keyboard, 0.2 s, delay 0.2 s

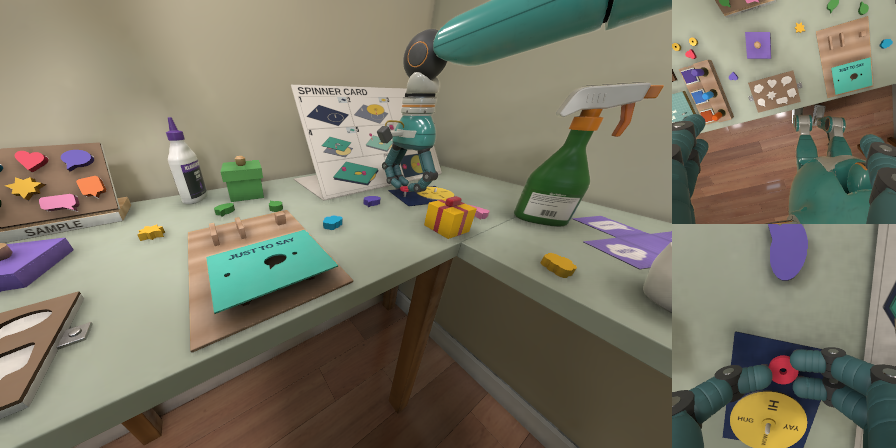R 152 169 466, 0 100 0, -49 0 87, 14, tips 0 -18 129, 12 13 131, -12 14 130. L -293 -236 125, 0 100 0, 98 0 22, 126, tips 0 75 145, 12 -74 147, -12 -74 147. Base. Head -13 29. Camera 188, 0 48 88, 100 0 0

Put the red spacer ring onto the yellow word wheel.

R> f1 x3
